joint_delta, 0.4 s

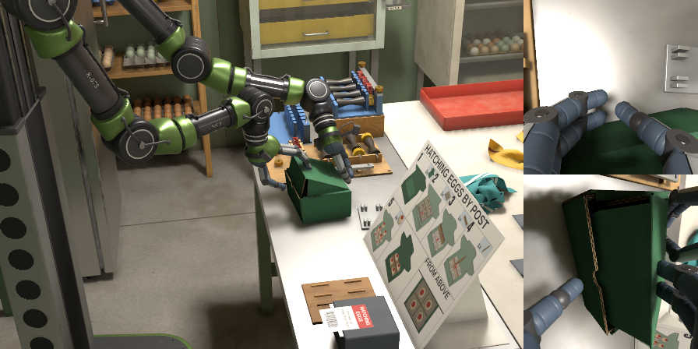R joints -38 17 76 1 -93 25, 549 98 98, 62 14 -77, 76 16 63, 69, tips 0 -36 146, 12 50 146, -12 50 146. L joints 3 30 46 51 -68 61, 700 161 58, 37 -9 -92, -2 -100 9, 8, tips 0 13 145, 12 -12 146, -12 -12 147. Torso joints 743. Base. Camera 540 -1610 1051, -4 87 -48, 100 2 -4

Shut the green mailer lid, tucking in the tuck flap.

R501507496504484498473t500494500i500460495m500458494 L500495513498495505501t500500500i500500500m500500500 T499 B500500500
